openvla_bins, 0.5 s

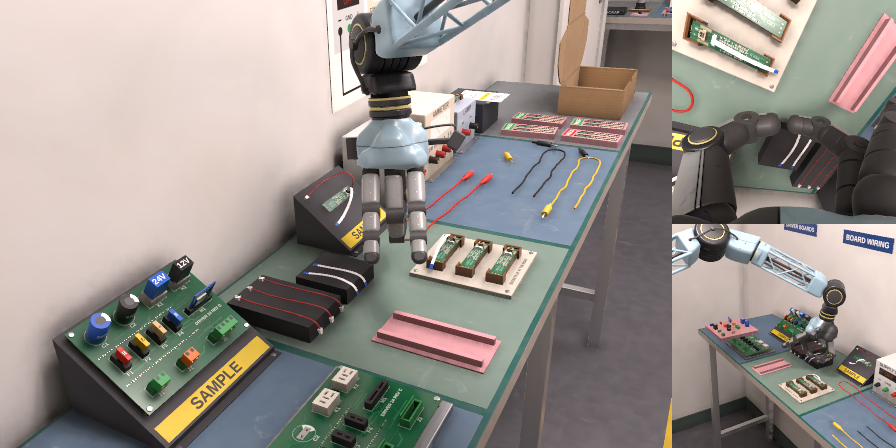R 91 20 949, 8 97 23, -11 24 -96, 6, tips 0 -16 158, 30 121 160, 0 14 160, -30 125 157. Camera 507, -5 -90 -44

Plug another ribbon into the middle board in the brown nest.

97 146 110 120 206 174 11 128 128 128 128 128 128 128 128 128 128 128 128
